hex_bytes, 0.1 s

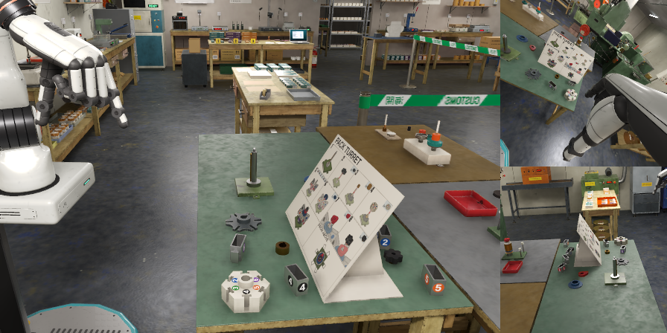R -320 215 759, 0 100 0, 100 0 -3, 97, tips 21 -16 175, 22 143 178, 9 62 105, -14 57 94, -30 56 85. Base. Camera 1489, 0 38 92, 100 -1 0

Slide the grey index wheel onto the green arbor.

81481781980280280F4C380181E8067FA7CB80D800800800800800800800800800800800800
